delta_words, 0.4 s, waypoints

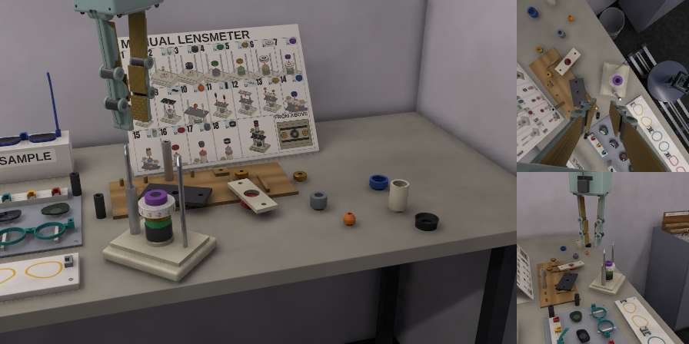R -208 319 926, 0 100 0, -47 0 -88, 35. Base. Camera 547, 0 42 91, 100 1 0

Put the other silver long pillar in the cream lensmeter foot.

R right 14 down 56 away 142 cw 1 B500500500
